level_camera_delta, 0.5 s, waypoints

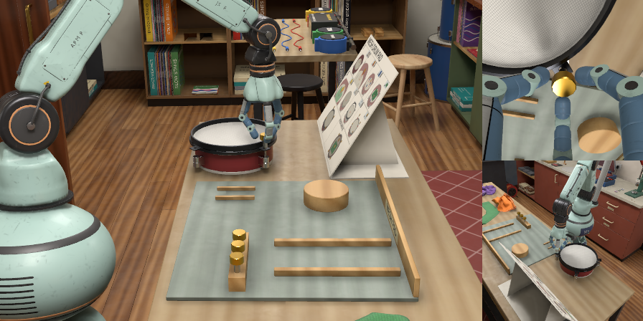R 41 580 1583, 2 100 0, 95 -2 -31, 31, tips 0 -23 147, 20 11 146, -21 12 147. Base. Camera 1538, -1 38 93, 100 3 0

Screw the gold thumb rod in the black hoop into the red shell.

R500500500498374501500t500500500i500500500m500500500 B500500500
